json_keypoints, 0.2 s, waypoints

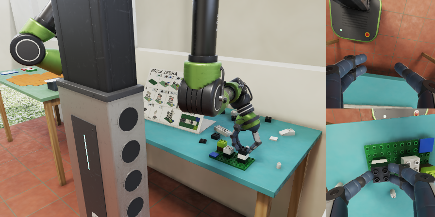R 368 -213 68, 0 4 -100, 0 100 4, 25, tips 0 -21 144, 12 21 146, -12 21 146. L 130 270 137, 0 0 -100, -8 100 0, 50, tips 0 34 145, 12 -33 146, -12 -33 146. Base. Camera -503 -606 581, 68 64 -35, 68 -73 -2
{"right": {"points": [368.3, -218.3, 188.1, 368.4, -235.5, 67.3, 368.2, -190.7, 69.2], "thumb": [0.0, -20.9, 143.9], "index": [11.5, 20.7, 146.3], "middle": [-11.5, 21.3, 145.7]}, "left": {"points": [130.7, 270.1, 256.9, 127.5, 304.9, 137.0, 132.8, 235.6, 136.9], "thumb": [0.0, 33.9, 145.3], "index": [11.5, -32.7, 146.4], "middle": [-11.5, -32.7, 146.4]}, "base": [0.0, 0.0, 0.000]}

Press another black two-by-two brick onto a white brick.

{"right": {"points": [369.1, -218.1, 191.6, 368.6, -238.4, 70.6, 368.4, -186.9, 72.9], "thumb": [0.0, -24.9, 144.3], "index": [11.5, 24.8, 146.8], "middle": [-11.5, 25.4, 146.1]}, "left": {"points": [130.3, 270.9, 257.3, 127.4, 304.7, 137.1, 133.3, 235.9, 137.5], "thumb": [0.0, 34.2, 145.4], "index": [11.5, -32.6, 146.5], "middle": [-11.5, -32.6, 146.5]}, "base": [0.6, 0.2, 0.000]}
